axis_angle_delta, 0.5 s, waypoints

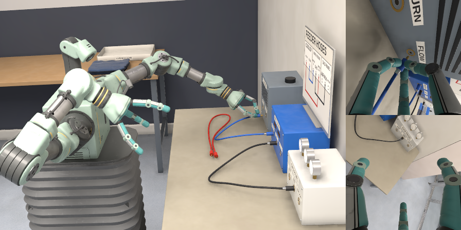R 325 -351 350, 78 7 -62, 27 -93 23, 142, tips 0 -82 147, 71 41 147, -71 41 147. L 727 439 67, 78 -29 -56, 62 21 75, 10, tips 0 11 145, 13 -5 145, -13 -5 145. Base. Camera 481 -1619 880, -6 93 -36, 100 4 -6

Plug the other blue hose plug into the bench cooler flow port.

right position: 0.0 0.0 0.0; middle: 0.0 0.0 0.0
left position: 2.2 0.0 0.1; rotation: 0.15 0.99 -0.02 0.8; gripper: 0.0; thumb: 0.0 -0.8 -0.4; index: -2.2 0.8 -1.3; middle: 2.2 0.7 -1.4
base: 0.0 0.0 0.0
